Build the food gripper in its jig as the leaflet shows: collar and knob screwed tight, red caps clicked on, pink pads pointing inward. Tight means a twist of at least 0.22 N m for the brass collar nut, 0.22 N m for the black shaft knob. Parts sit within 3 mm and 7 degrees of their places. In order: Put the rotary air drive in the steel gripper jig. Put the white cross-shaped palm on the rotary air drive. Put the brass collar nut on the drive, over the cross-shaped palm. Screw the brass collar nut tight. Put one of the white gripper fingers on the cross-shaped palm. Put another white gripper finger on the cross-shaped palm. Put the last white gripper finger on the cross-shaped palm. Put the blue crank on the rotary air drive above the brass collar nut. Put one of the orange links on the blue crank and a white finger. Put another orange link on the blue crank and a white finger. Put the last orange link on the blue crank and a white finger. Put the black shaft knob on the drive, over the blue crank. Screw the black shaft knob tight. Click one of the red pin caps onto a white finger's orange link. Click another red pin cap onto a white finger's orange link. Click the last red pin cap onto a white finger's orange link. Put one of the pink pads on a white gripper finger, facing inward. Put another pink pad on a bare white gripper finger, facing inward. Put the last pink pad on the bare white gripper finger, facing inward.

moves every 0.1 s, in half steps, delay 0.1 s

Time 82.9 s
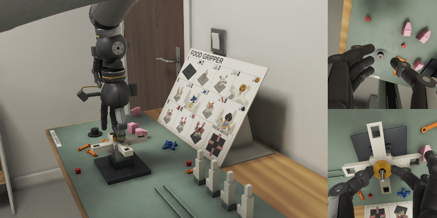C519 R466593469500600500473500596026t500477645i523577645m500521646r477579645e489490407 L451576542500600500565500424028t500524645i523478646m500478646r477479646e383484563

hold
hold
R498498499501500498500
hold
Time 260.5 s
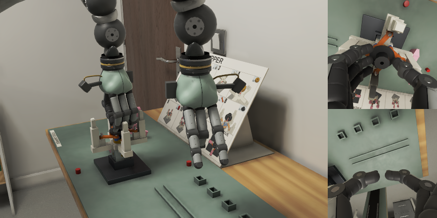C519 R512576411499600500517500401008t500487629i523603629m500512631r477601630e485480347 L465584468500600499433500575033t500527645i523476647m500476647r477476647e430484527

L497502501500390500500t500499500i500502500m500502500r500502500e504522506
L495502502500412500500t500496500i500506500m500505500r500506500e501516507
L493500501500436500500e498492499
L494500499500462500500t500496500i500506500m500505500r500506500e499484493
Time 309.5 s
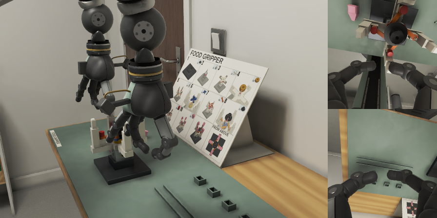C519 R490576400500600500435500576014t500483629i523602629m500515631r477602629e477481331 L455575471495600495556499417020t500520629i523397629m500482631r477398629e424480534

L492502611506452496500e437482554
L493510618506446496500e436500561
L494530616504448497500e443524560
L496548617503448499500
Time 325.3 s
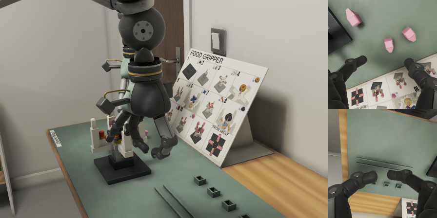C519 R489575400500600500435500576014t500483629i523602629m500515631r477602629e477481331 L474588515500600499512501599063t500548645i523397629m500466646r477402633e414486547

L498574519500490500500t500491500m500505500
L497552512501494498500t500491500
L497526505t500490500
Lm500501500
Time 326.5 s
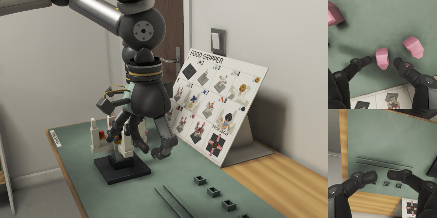C519 R490576400500600500435500576014t500483629i523602629m500515631r477602629e477481331 L475607519500600499502501600037t500529645i523398630m500474646r477402634e416500549

L498522499501498498500
L498508499
hold
L496498498500500500500
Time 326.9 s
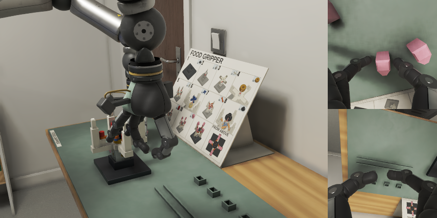C519 R490576400500600500435500576014t500483629i523602629m500515631r477602629e477481331 L475611518500600499500501600037t500528645i523398630m500473646r477402634e417503548

L497498501t500497500m500503500
Lt500493500m500506500
Lt500490500m500509500
Lt500495500m500504500
Lt500494499i500501500m500508498r500496497
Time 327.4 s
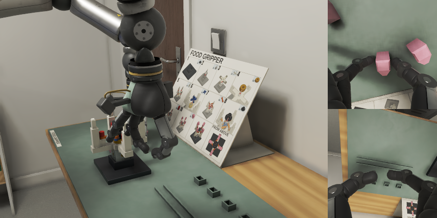C519 R490576400500600500435500576014t500483629i523602629m500515631r477602629e477481331 L475611518500600499500501600027t500523645i523398630m500478646r477402634e417503548

Lt500487496i500503503m500519493r500499499
Lt500480492i500506505m500529487r500502502
Lt500480491i500506505m500528486r500506505
Lt500480491i500507505m500528486r500506505
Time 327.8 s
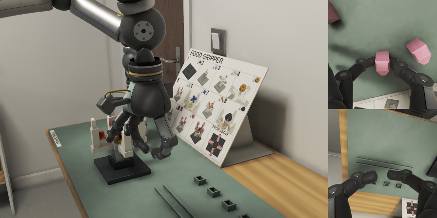C519 R490576400500600500435500576014t500483629i523602629m500515631r477602629e477481331 L475611518500600499500501600017t500519644i523402633m500484645r477402633e417503548

Li500506505r500506505
Li500505504r500505504
Li500506504r500504503
Li500503502
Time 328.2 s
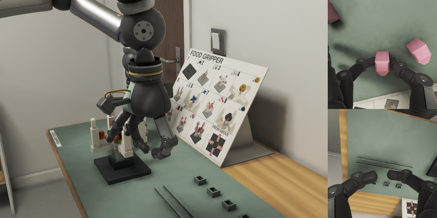C519 R490576400500600500435500576014t500483629i523602629m500515631r477602629e477481331 L475611518500600499500501600017t500518644i523409638m500484645r477408638e417503548

L498486499
L498460499
L495428496500506500500
L493402488500514500500
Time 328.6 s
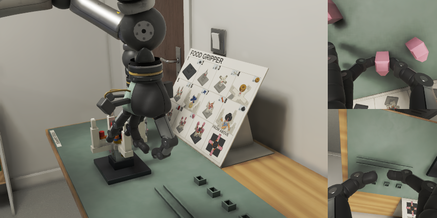C519 R490576400500600500435500576014t500483629i523602629m500515631r477602629e477481331 L475607518500600499500501600017t500518644i523414642m500484645r477411640e416501549

L489384481500518500500e487432494
L487376476500524500500e486420487
L480390462499540502500e486412478
L471418440499560502500e494424471
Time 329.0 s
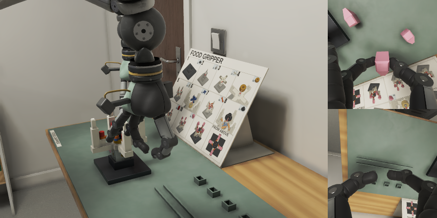C519 R489576400500600500435500576014t500483629i523602629m500515631r477602629e477481331 L473584514501600499514501599017t500518644i523414642m500484645r477411640e412486549

L463446423500576500500e503448470
L461468418500582500500e508464473
L460480420500582500500e514472469
L460484420499580502500e515476467
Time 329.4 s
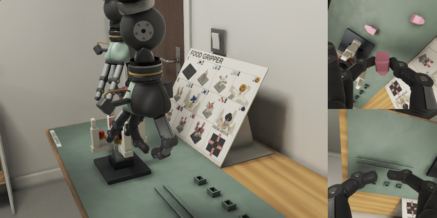C519 R490575400500600500435500576014t500483629i523602629m500515631r477602629e477481331 L466570499500600500563500578017t500518644i523414642m500484645r477411640e411473543

L467490429499570502500e516482470
L475500451500550500500e515492478
L485504471498530499500e510498489
L494504490
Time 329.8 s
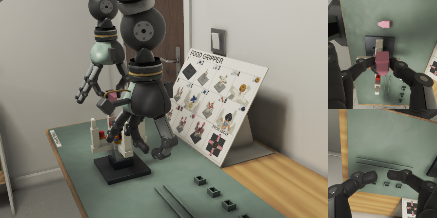C519 R490576400500600500435500576014t500483629i523602629m500515631r477602629e477481331 L459569484500600500593500536017t500518644i523414642m500484645r477411640e414468536

L496504500
hold
hold
hold
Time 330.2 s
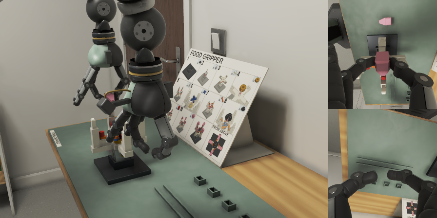C519 R490576400500600500435500576014t500483629i523602629m500515631r477602629e477481331 L459570483500600499595500532017t500518644i523414642m500484645r477411640e415469536

L496502503496502500500
L496504505491504500500
L496504505491502500500
L496504503
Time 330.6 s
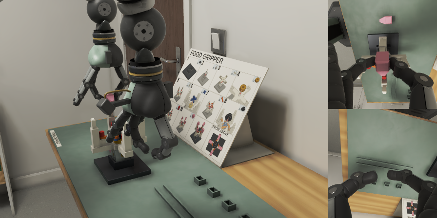C519 R490576400500600500435500576014t500483629i523602629m500515631r477602629e477481331 L458570483500600495595502530017t500518644i523414642m500484645r477411640e414470538

L497510501
L498518499
L498524499
L497524501
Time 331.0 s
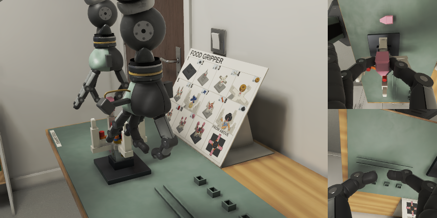C519 R490576400500600500435500576014t500483629i523602629m500515631r477602629e477481331 L458574483499600494595502530017t500518644i523414642m500484645r477411640e414472539

L497520501
L497514501
L496508500
hold
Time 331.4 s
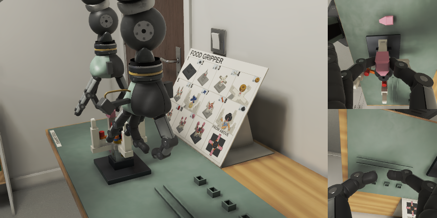C519 R490576400500600500435500576014t500483629i523602629m500515631r477602629e477481331 L459578483500600494595502530017t500518644i523414642m500484645r477411640e416475540

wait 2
Lt500483493m500524489
Lt500493498i500499499m500511497
Lt500501500i500499500m500500501
Lm500499500
Lt500501500
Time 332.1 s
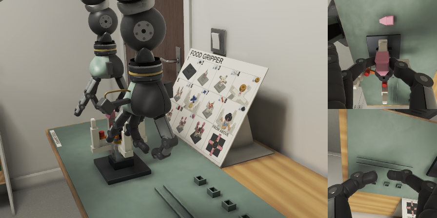C519 R490576400500600500435500576014t500483629i523602629m500515631r477602629e477481331 L458578483500600494595502530018t500519644i523415643m500483646r477411640e416475540

Lm500500499
Lt500502500m500498500r500499499
L497500501t500503500m500497500
Lt500504500i500499500
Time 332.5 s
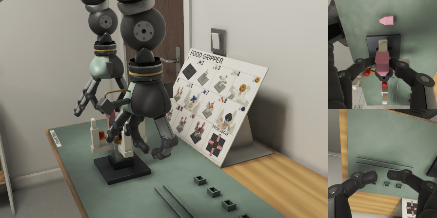C519 R490576400500600500435500576014t500483629i523602629m500515631r477602629e477481331 L458578483500600494595502530022t500521644i523414641m500481646r477411640e416475540

Lt500502500m500499500
Li500495497m500499500r500494496
Lt500501500i500491493m500498500r500492495
Li500492494r500487490
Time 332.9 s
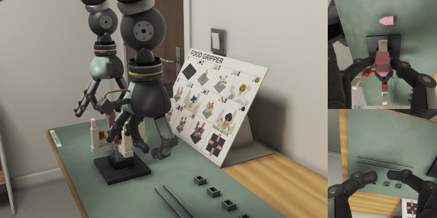C519 R490576400500600500435500576014t500483629i523602629m500515631r477602629e477481331 L458578483500600494595502530027t500523644i523412641m500479646r477412641e416475540

Li500488491m500498501r500490492
Li500489491r500493495
L497498501
L497482501t500501500i500493494r500496497
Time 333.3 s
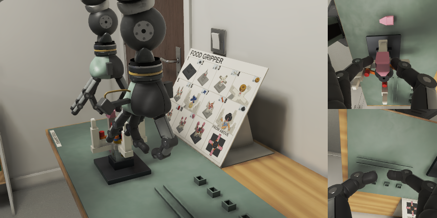C519 R490576400500600500435500576014t500483629i523602629m500515631r477602629e477481331 L458578483500600494595502530030t500524645i523403634m500477647r477403634e416475540

L497462501i500496496r500495495
L498452504503502499500i500496497r500496496
L499450511503506499500t500502500m500499500r500497497
L502472528504518500500t500503500i500499499m500497500r500498498e486476496
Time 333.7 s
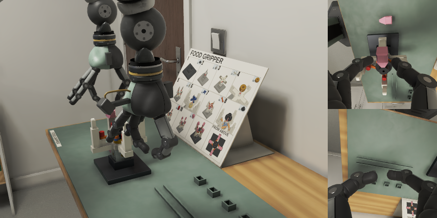C519 R490576400500600500435500576014t500483629i523602629m500515631r477602629e477481331 L459570483500600495596501529031t500525645i523397629m500477647r477401632e413471539

L507502547507532499500
L511532565507544499500i500499499m500498500
L513554581503552499500
L514564588500558500500r500497498
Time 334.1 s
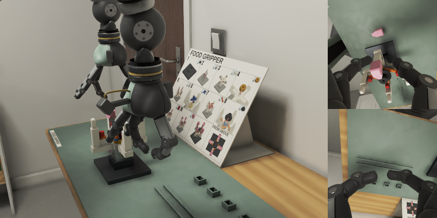C519 R490576400500600500435500576014t500483629i523602629m500515631r477602629e477481331 L461573495500600499600500502036t500527645i523399631m500474647r477402633e411469540

L513566590500560500500
L513568590500560500500r500496496e495554533
L514568588501560498500r500497497e492570540
L513568586501560498500e491574538
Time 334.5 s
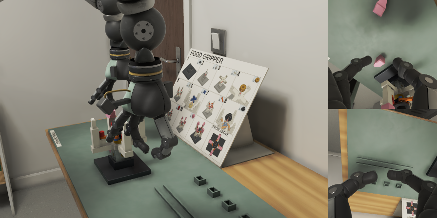C519 R490576400500600500435500576014t500483629i523602629m500515631r477602629e477481331 L465588514499600499591500459036t500528645i523399630m500474647r477399631e409478547

L512564583500558500500e494560526
L509552566500544500500e500544513
L506538545501530498500e499540511
L503522521501516498500e502528505
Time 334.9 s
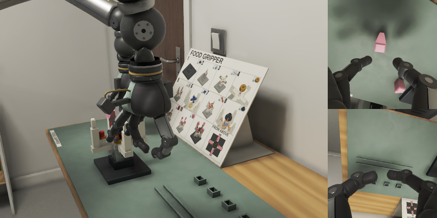C519 R490576400500600500435500576014t500483629i523602629m500515631r477602629e477481331 L468601531499600499570500428036t500528645i523399630m500474647r477398629e408491553

L499506506e502510501
Le503504499
hold
hold
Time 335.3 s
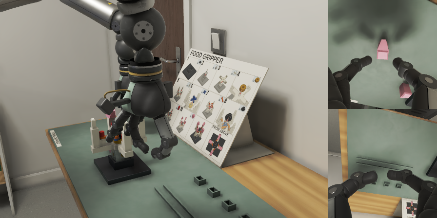C519 R489575400500600500435500576014t500483629i523602629m500515631r477602629e477481331 L468603532500600499566499425036t500528645i523399630m500474647r477398629e407494555

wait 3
L499498497
hold
hold
L498500499
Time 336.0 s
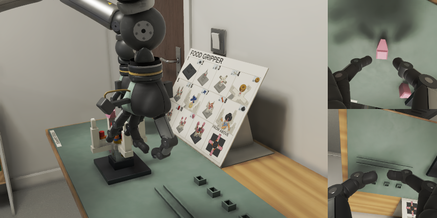C519 R490576400500600500435500576014t500483629i523602629m500515631r477602629e477481331 L469603532500600499566499425036t500528645i523399630m500474647r477398629e407494555

hold
L497506501
L496522503
L496536503
L496536503
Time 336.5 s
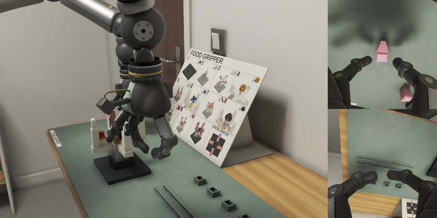C519 R489575400500600500435500576014t500483629i523602629m500515631r477602629e477481331 L469606532500600499566499425036t500528645i523399630m500474647r477398629e408496554

L497526501
L497512501
L497502501503500499500
hold
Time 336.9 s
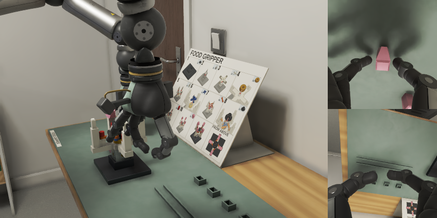C519 R490576400500600500435500576014t500483629i523602629m500515631r477602629e477481331 L469611533500600499566499425036t500528645i523399630m500474647r477398629e409499554

Lt500498500m500503500
Lt500494500m500507500
Lt500491500m500510500
Lt500490500m500505500
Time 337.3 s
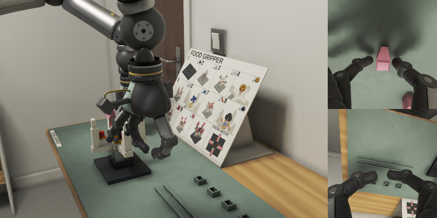C519 R490576400500600500435500576014t500483629i523602629m500515631r477602629e477481331 L469611533500600500566500425030t500525645i523399630m500478647r477398629e409499554

Lt500496500m500505500
Lm500504500
Lt500495498i500500499m500511496r500501501
Lt500487495i500502502m500522490r500505504
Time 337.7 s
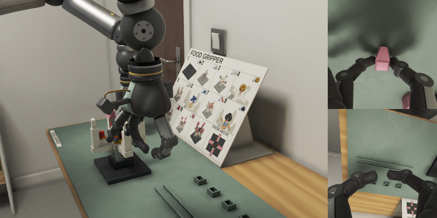C519 R490576400500600500435500576014t500483629i523602629m500515631r477602629e477481331 L469611533500600500566500425020t500520645i523399630m500482647r477398629e409499554

Lt500479491i500505504m500531484r500506505
Li500506505m500529485r500506505
Li500507505m500529485r500506505
Lt500480491i500506505r500507505
